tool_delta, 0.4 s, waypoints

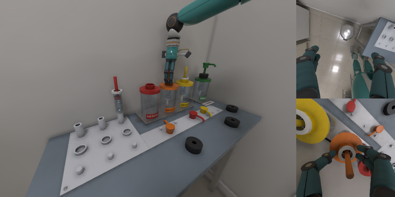R 110 115 499, -1 100 -4, -33 -4 -94, 50, tips 0 -33 145, 12 36 147, -12 32 146. L -475 -75 -24, 0 100 0, 71 0 70, 126, tips 0 75 145, 12 -74 147, -12 -74 147. Base. Head -45 24. Camera 293, 0 41 91, 100 0 0

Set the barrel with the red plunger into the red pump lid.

R500500494500500500501t500500500i500498500m500500500 L499500499 B500500500 E501500
